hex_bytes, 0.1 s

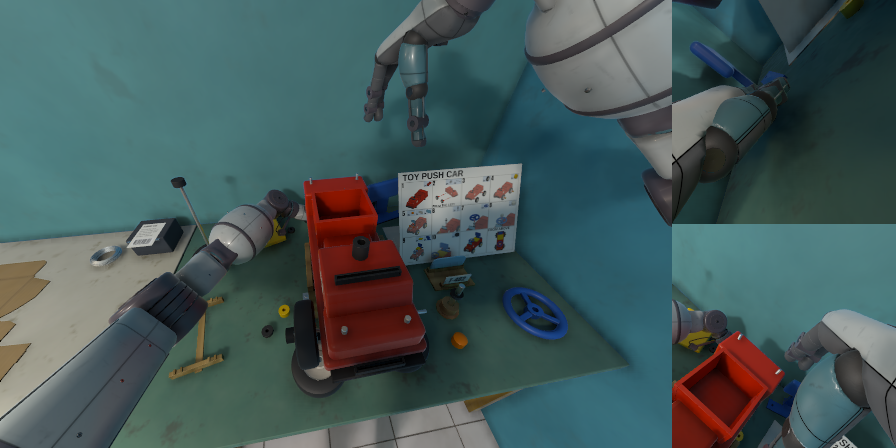R 102 129 422, 0 100 0, -40 1 92, 119, tips 21 -14 152, 30 130 154, 6 130 155. L -48 642 700, 26 92 31, -94 31 -14, 36, tips 72 -128 92, 37 -178 120, 6 -191 125. Base. Head -9 41. Camera 1413, 0 66 75, 100 0 0

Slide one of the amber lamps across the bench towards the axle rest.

8008008008008008000008008008008008008008008008008067FF811800800800B4B800800800800800800800800800800800800800800
